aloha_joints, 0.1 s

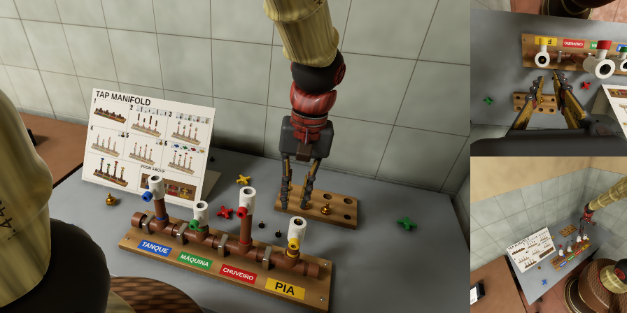R joints 44 -1 38 104 0 40 -30, 357 -319 204, -1 1 -100, 24 97 0, 23. Torso joints 265. Base. Camera -118 -166 638, 82 -4 -57, -4 -100 2
[0.774, -0.018, 0.655, 1.813, -0.005, 0.702, -0.528, 0.17, 0.265, 0.000, 0.000, 0.000]

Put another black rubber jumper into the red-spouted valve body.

[0.733, 0.079, 0.688, 1.752, 0.003, 0.628, -0.405, 0.17, 0.264, 0.000, 0.000, 0.000]
